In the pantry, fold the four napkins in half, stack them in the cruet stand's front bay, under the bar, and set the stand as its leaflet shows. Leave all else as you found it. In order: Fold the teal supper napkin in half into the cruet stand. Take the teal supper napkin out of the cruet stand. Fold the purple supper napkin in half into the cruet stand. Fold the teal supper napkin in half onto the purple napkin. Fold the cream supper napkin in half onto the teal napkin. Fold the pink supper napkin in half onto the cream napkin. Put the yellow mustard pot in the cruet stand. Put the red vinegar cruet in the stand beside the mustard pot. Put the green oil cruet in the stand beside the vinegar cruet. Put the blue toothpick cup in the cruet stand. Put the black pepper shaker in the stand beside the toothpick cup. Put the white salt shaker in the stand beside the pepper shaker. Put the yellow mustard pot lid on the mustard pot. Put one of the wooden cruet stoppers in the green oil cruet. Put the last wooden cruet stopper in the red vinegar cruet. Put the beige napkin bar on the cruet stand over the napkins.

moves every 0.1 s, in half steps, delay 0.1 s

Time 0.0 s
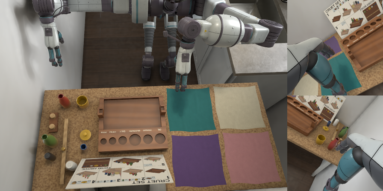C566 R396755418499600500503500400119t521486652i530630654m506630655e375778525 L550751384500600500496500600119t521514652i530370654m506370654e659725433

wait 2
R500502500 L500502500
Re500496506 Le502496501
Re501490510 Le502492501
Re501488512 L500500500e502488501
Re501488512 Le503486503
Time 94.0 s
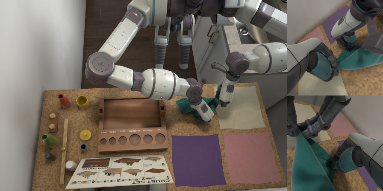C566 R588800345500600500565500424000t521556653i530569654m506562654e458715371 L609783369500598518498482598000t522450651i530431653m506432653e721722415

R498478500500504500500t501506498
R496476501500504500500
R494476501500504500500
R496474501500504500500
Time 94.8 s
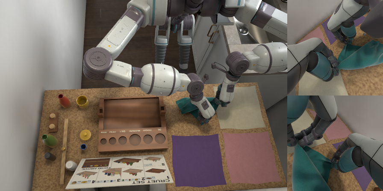C566 R587791346500600500561500421000t522556653i530570654m506562653e456709373 L609783369500598518498482598000t522450651i530431653m506432653e721722415

R498492500500502500500
Rm500501501
Rt500501500i500499500
hold
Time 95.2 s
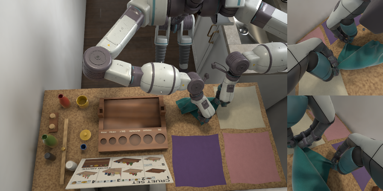C566 R587790346500600500560500420000t521554652i530570654m506563654e456708373 L609783369500598518498482598000t522450651i530431653m506432653e721722415

hold
R498498500 L500498498
R494494500500502502500 L499494496
R488488501500506502500 L499488494498500500500
R482486502500508500500e484500508 L499482494
R476480502500510500500 L498476492498500499500
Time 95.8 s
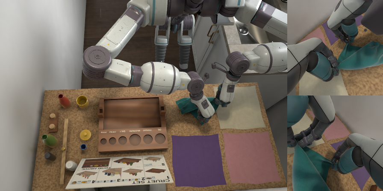C566 R585788346500600500558500419000t521554653i530570654m506563654e455707374 L609781368499598517498483598000t522450651i530431653m506432653e721722415

R472474503500512500500 L497472488496500499500e499484496
R471466501500512500500 L496466484
R470472503500512500500 L497470488498500500500
R472474503500512502500 L495472489498500500500
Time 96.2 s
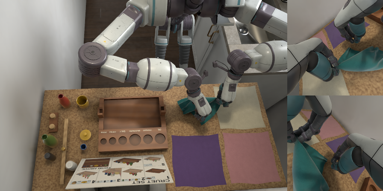C566 R579783346500600500551500414000t521554653i530570654m506563654e450704377 L609775366500599515498485599000t522450651i530431653m506432653e720719414

R473468501500512502500e483484515 L497470486496500499500
R474470503500512502500e481486513 L497470486496500499500
R472470503500512500500e481488515 L497470486496500499500
R474470503500510500500 L495470487
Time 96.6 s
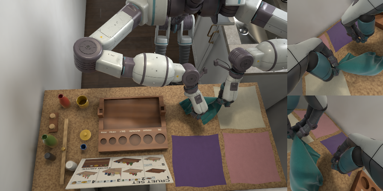C566 R573776347500600500543500410000t521554653i530570654m506563654e446701381 L608769363500599512498488599000t522450651i530431653m506432653e719716413

R475464500500510500500 L495468487496500501500
R476468502502512501500 L495470489496500501500
R478466502500510502500 L495470487496500499500
R480466501500510502500 L495468487496498499500
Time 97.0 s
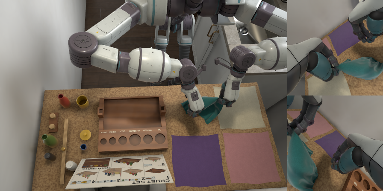C566 R568769347500600500536500407000t521554653i530570654m506563654e442697384 L607763360500600510498490599000t522450651i530431653m506432653e718713411

R477466500500510500500 L495470487
R477464500500510500500e485486516 L495470487496498501500
R480464501500508500500e485488516 L493470487
R482464501500508502500e491486513 L493470487496498499500
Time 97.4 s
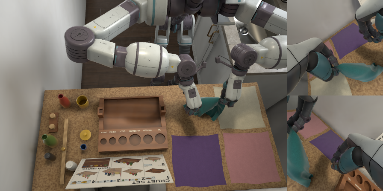C566 R563762347500600500529500404000t521554653i530570654m506563654e439693388 L606756357499600507496493600000t522450651i530431653m506432653e717710409

R482464501500508502500 L493470487
R482462501500508500500 L495470487496496499500
R484462500500508500500 L495470487e492480492
R484462500500508500500 L491470490498496499500e489476488
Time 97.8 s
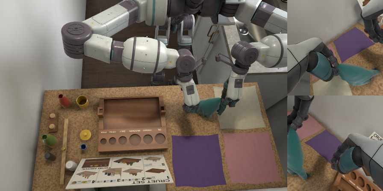C566 R559754347500600500524500403000t521554653i530570654m506563654e437690391 L604750354500600505494495600000t522450651i530431653m506432653e714707407

R484464500500508502500 L491470490498496499500
R484462500500508502500 L491470488496496499500
R485464500500508500500e493488512 L493472487496496501500
R487462499500506500500e495488512 L491470488496496501500
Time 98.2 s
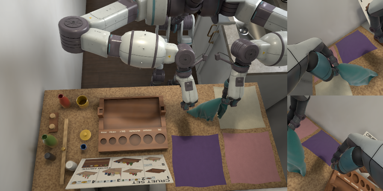C566 R556746347500600500518500402000t521554653i530570654m506563654e435686394 L603744352500600503492498600000t522450651i530431653m506432653e712704404

R487462499500506500500e497486511 L491470488498496499500
R490464501e497484511 L493474489498496499500
R490474501500504500500e496490509 L494482491498496500500
R494482500 L495486495
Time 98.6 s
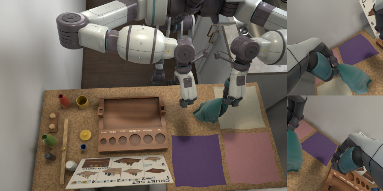C566 R553739347500600500514500401000t521554653i530570654m506563654e434683397 L601738349500600501488499599000t522450651i530431653m506432653e709701402

R498488499 L497490497
hold
hold
hold
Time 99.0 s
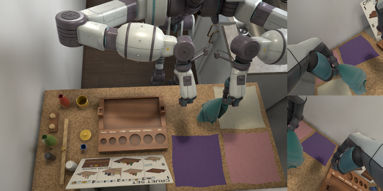C566 R553737347500600500513500401000t521554653i530570654m506563654e434682397 L600737349500600500488500599000t522450651i530431653m506432653e709700402

hold
hold
hold
hold
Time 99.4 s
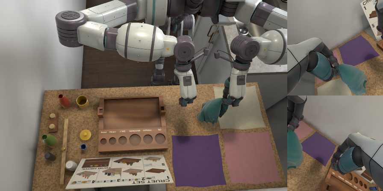C566 R553737347500600500513500401000t521554653i530570654m506563654e434682397 L600737349500600500488500599000t522450651i530431653m506432653e709700402

hold
hold
hold
R496502501t500501500i500499500m500501500 L500496498
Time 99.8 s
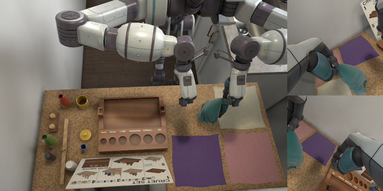C566 R553737347500600500513500401000t521554653i530570654m506563654e434682397 L600737349500600500488500599000t522450651i530431653m506432653e709700402

R492504502500498500500t500491501i500507500m500510501 L498490499
R486508503500494500500t500480501i500515500m500517501 L493482498
R481514507500492500500t500472501i500521500m500521500 L491476498
R473518509500490500500t500477500i500517500m500521500 L491470496500498500500e490480494
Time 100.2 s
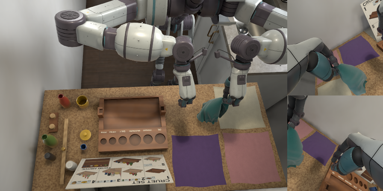C566 R551738348500600500516500401016t521541654i530580654m506576655e431684399 L600734348500600500488500599000t522450651i530431653m506432653e707699401

R469522510500488500500 L489464497e483474492
R467522508502486500500 L486460495e483476490
R465524509502486500500 L486460493e481474490
R466524511500486500500t500499500 L488460495
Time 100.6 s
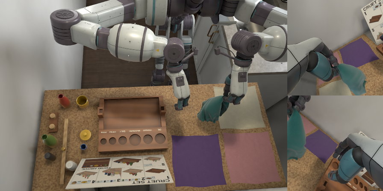C566 R545742350500600501525501403049t521524653i530593654m506593655e423690406 L597726347500600500487500599000t522450651i530431653m506432653e704694399

R468522510500486500500 L488458495
R473518509500488500500 L491466496
R479514505500490500500e479526522 L491474496
R484512504500494500500 L495482497498500499500
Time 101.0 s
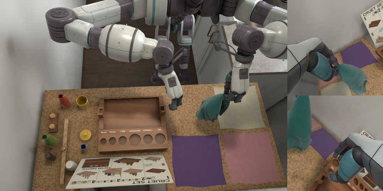C566 R538746352499600500534500406050t521523653i530593654m506593655e417695412 L595719346500600500487500599000t522450651i530431653m506432653e701690397

R490508502502496500500 L497488497
L498494499500500500500
L500498500
R500500500
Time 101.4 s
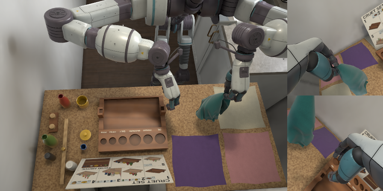C566 R536748352499600501536501407050t521523653i530593654m506593655e416696413 L594716346500600500487500599000t522450651i530431653m506432653e701689397

hold
hold
hold
hold
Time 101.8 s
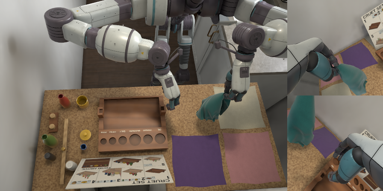C566 R536748352499600501536501407050t521523653i530593654m506593655e416696413 L594717346500600500487500599000t522450651i530431653m506432653e701689397

hold
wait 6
R498500500 L500500500500498500500
R496502501 L498500500500494500500
R495502503500498500500 L496500501500488500500
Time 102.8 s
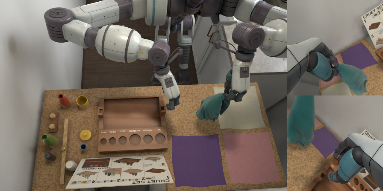C566 R536748352499600501536501407050t521523653i530593654m506593655e416697414 L594717346500600500486500599000t522450651i530431653m506432653e700689397

R491502504 L494500501500484500500
R487500507498498499500 L494500501500480500500e481468497
R485502508498498499500 L492502502500476500500e478448503
R484502510500496500500 L493500504500474498500e477440506
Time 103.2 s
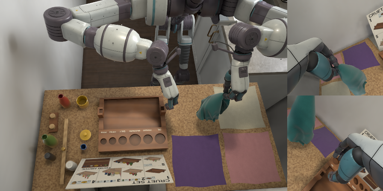C566 R534748353500600500538500407050t521523653i530593654m506593655e413698417 L594717346500600500474500596000t522450651i530431653m506432653e697683396

R484502510 L493500504500474498500e474444504
R484502508500498500500 L492500502500474500500e471454499
R485504508500498500500 L494500501500472500500e471456499
R485504508500496500500 L492500502500472500500e469452502
